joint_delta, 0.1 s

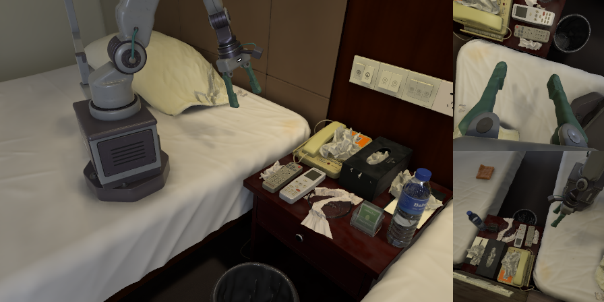R joints 2 21 137 -61 16 -46, 346 -67 758, 23 -25 -94, -96 -23 -17, 76. Camera -144 -828 1181, 41 72 -56, 87 -49 0

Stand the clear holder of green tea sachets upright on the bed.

R562555437477517471500
